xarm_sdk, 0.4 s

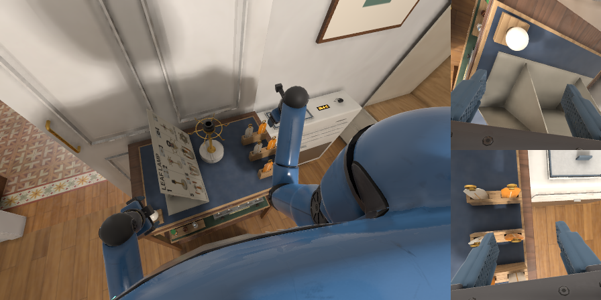R 502 -457 1157, 37 -22 -90, 3 -97 24, 72. L 363 164 1077, 41 -7 -91, 90 20 39, 94. Base. Camera 95 -25 1757, 50 -22 -84, -40 -92 0
right.set_servo_cartesian([502.5, -456.9, 1156.6, 165.0, -20.5, 7.1])
right.set_gripper_position(653)
left.set_servo_cartesian([363.1, 163.5, 1076.7, 156.6, 8.6, 99.1])
left.set_gripper_position(850)
base.move(0.0, 0.0, 0.0)

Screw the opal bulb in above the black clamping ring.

right.set_servo_cartesian([502.3, -458.6, 1156.0, 165.1, -20.5, 7.1])
left.set_servo_cartesian([362.9, 162.1, 1077.1, 156.5, 8.5, 99.1])
base.move(27.6, 54.9, -5.0)
